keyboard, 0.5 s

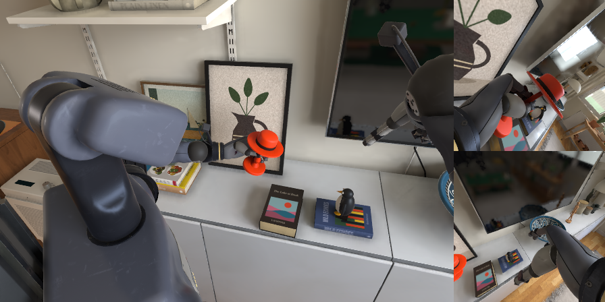R 279 308 429, -18 85 49, 92 -3 39, 96, tips 15 -9 124, 24 103 125, 7 102 125, -10 40 66, -22 39 59. L 80 579 722, 81 11 -57, -58 3 -82, 0, tips 15 -42 123, 21 -51 126, 4 -50 123, -12 -51 121, -27 -50 109. Camera 799, -4 61 79, 100 7 0

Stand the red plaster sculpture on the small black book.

L> d49 f52 s52 k5 q6 l14
